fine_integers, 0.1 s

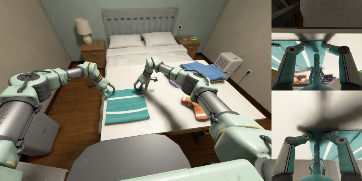R 627 -115 850, 0 31 -95, -87 48 15, 32, tips 0 -24 147, 21 13 146, -21 12 147. L 622 112 850, 0 -31 -95, 87 48 -15, 32, tips 0 24 146, 20 -12 146, -21 -12 147. Base. Head -8 48. Camera 104 -11 1431, 66 -9 -74, -14 -99 0
62738,-11475,85026,-14769,25593,4019,3208,0,-2352,14666,2053,1279,14639,-2113,1226,14657,62246,11235,84988,14754,25619,-4038,3193,0,2383,14597,2014,-1248,14617,-2110,-1218,14670,0,0,0,-1406,8363

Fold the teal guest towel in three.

62529,-11574,84599,-14778,25610,4057,2457,0,-1852,14658,1760,974,14625,-1725,986,14653,61982,11341,84623,14771,25628,-4081,2519,0,2041,14697,1747,-971,14679,-1664,-921,14669,17,2,0,-1419,8360
